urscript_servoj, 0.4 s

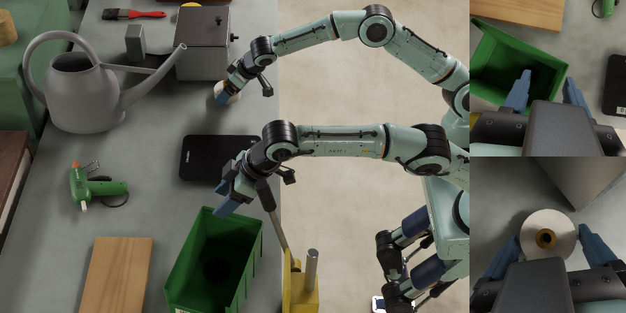R joints -7 41 -11 65 -37 42 44, 600 -287 21, 45 -25 -85, -48 -88 0, 94. L joints -5 31 -8 47 -12 62 -7, 584 285 204, 54 -1 -84, -1 -100 0, 52. Torso joints 296. Camera 499 1141 1262, 4 -68 -73, -100 -4 -2
servoj([-0.1135, 0.7151, -0.1963, 1.1263, -0.6381, 0.7293, 0.7666]) # right
rq_move(1) # right
servoj([-0.0920, 0.5337, -0.1422, 0.8124, -0.2082, 1.0844, -0.1156]) # left
rq_move(113) # left
set_torso([0.296])

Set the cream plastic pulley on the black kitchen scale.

servoj([-0.1134, 0.7125, -0.1970, 1.1315, -0.6382, 0.7237, 0.7685]) # right
rq_move(68) # right
